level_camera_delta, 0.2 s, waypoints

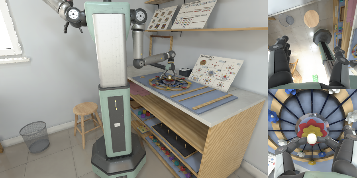R 350 442 1341, 0 100 -1, -98 0 20, 22, tips 0 -22 129, 23 89 139, 0 18 131, -23 88 139. L -578 -7 1446, 0 100 0, 98 0 19, 126, tips 0 76 145, 23 -74 147, 0 -74 147, -23 -74 147. Base. Camera 1308, -1 38 92, 100 2 0

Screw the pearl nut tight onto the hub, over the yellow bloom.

R500503500500500500485t500503499i500500500m500495498r500500500 L500500500500500500500 B500500500
